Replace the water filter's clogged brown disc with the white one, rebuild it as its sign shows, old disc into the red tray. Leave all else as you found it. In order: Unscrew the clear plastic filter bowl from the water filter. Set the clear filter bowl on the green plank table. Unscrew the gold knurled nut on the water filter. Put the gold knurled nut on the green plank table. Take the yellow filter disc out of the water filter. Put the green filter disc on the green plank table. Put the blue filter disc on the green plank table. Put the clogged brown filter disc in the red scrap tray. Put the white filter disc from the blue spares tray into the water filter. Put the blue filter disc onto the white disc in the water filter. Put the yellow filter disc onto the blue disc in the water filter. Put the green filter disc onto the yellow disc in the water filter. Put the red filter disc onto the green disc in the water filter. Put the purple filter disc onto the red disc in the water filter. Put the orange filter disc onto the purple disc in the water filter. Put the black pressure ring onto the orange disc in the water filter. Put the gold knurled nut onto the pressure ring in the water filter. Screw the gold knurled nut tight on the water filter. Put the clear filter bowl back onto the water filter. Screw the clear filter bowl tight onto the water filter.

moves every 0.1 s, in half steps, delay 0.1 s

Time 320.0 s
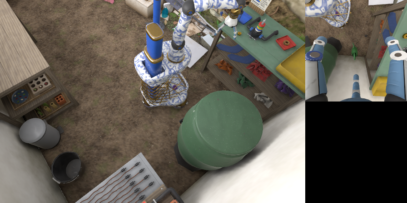C566 R633789523500600500597500523142t500418647i571541647m429541646e552730517

R501554489
R502578483
R501594481
R501602479
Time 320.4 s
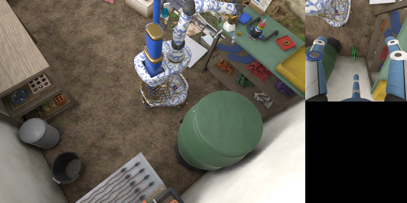C566 R633805520500600500597500523142t500418647i571541647m429541646e553730517

R501602479
R501602479
R501602481
R501600481
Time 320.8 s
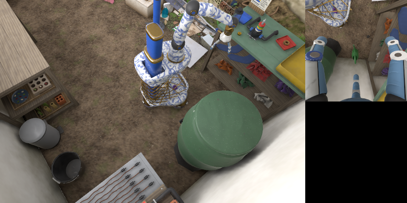C566 R634828515500600500597500523142t500418647i571541647m429541646e560731517

R501600479
R501602479
R501600481
R501600481
